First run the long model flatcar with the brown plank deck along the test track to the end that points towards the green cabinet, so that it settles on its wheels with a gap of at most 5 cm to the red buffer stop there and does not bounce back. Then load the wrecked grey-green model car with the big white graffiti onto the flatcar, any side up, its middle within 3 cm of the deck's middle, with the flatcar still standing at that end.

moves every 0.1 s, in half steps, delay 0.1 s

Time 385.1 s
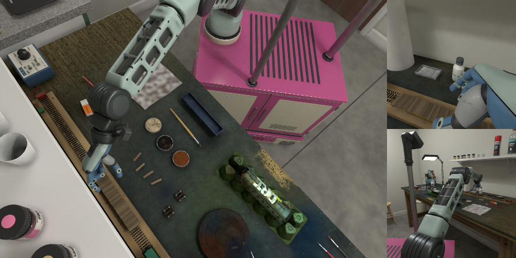C565 R463676289533582453421496438033t512508605i512571605m505536562r492534556l482533550e520627419

R496502497
hold
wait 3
R504496503
R504494503
hold
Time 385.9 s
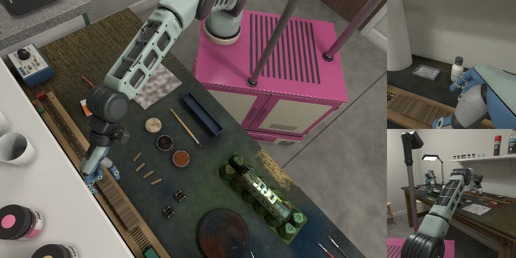C565 R461677288533582453421496438033t512508605i512571605m505536562r492534556l482533550e519629417

R502494502
hold
hold
R504504501t500503500i500497500
R505512497t501508500i501493500m500500498r500500498l500500498
R505520495502498498500t500502500i500498500m500501500r500500499l500500499
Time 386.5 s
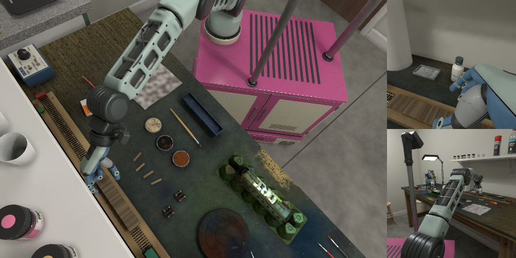C565 R462678288533582453421496438031t512509605i512569605m505536562r492534556l482533550e519629417

R505526493503498496500
R505534491m500500501r500500501l500500501
R507534491502498498500t500498500
R505532495
R503528496
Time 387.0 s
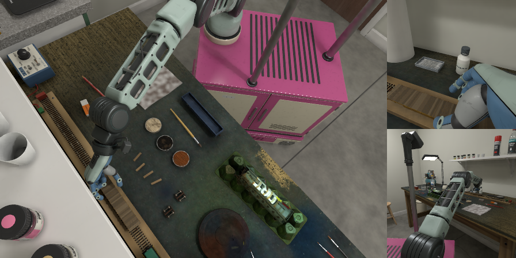C565 R463687285535582455422499437029t512510605i512568605m505537562r492534555l482533550e518634415

R502520500
R504516501t500504500i500497500
R502510502i500496500
R502506502t500503500i500497500
Rt500504500i500496500
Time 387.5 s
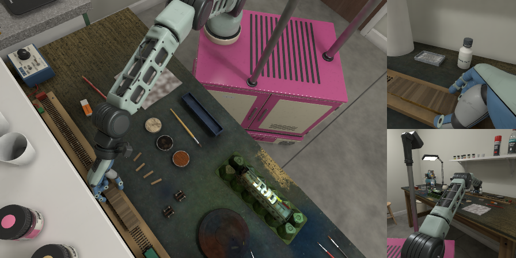C565 R463692285535582455422499437025t513513605i512565605m505536562r492534556l482533550e517636414

R502498500t500501500i500499500
Rt500503500i500496500
Rt500505500i500495500
Ri500495500
Rt500501500i500498500
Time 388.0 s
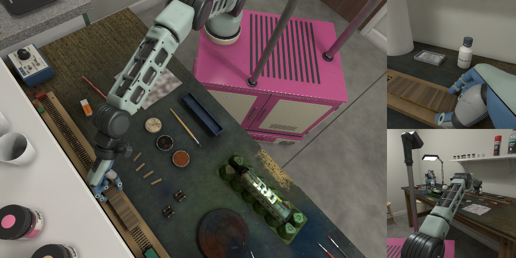C565 R463693285535582455422499437020t513516605i512562606m505536562r492534556l482533550e517636414

Rt500505499i501494499m500500499r500500499l501500499
Rt500509498i501490498m500500497r500500497l501500498
hold
Rt501510498i501489498m500500497l501500498
Rm500500497r500500498l501500498
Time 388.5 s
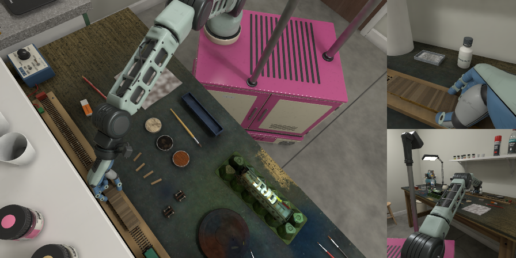C565 R463693285535582455422499437019t512517605i512561605m505536560r492534553l482533548e517636414

Rr500500498
Rm500500497r500500498l500500498
hold
R504492503m500500497r500500498l500500498
R502488502
R502484500
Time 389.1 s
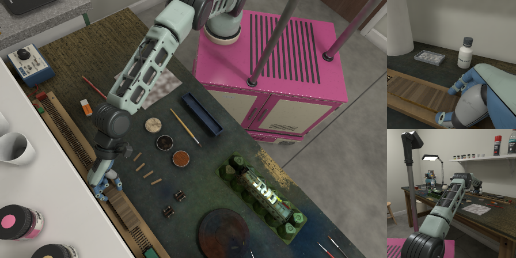C565 R463692285535582455422499437019t513517604i512561605m505536555r492534550l482533545e517636414

R500482500500500498500m500501499r500501498l500501499
R500480500
R496484497
R497490495
R496496497m500501499r500501499l500501499
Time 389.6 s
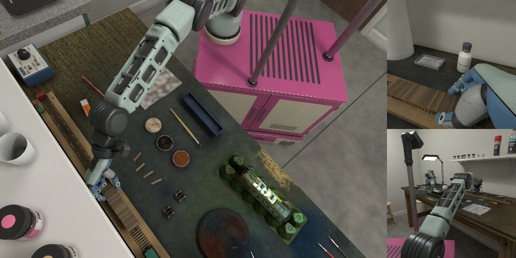C565 R462689284536582455422500437020t513517604i512561605m505537553r492534548l482534544e517637413

R498494500500500500500
hold
hold
R502498502498500502500
R502502502497500504500
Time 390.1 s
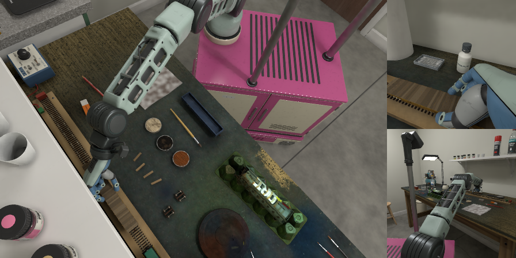C565 R462689284536582455423500437020t513517604i512561605m505538552r492535547l482535543e516638413

R502504502497500504500
R502504500
R502504502
R502504502
R502502500
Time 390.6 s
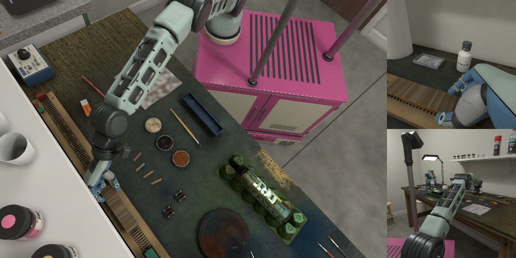C565 R462691284535582454423497437020t513517604i512561605m505538552r492535547l482535543e516638413

R502502500
hold
R502498502
hold
hold
